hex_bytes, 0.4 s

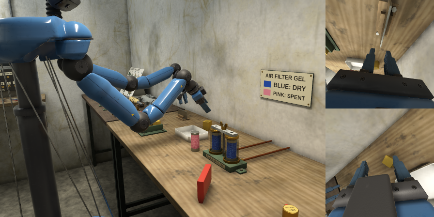R 219 313 1337, 54 77 35, 6 37 -93, 66. L 115 336 1579, 18 90 -39, 92 -1 40, 27. Base. Camera 451, -1 23 97, 100 5 0

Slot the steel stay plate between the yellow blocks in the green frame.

8058038078008008004AF7F48118248287F37EAB75800800800
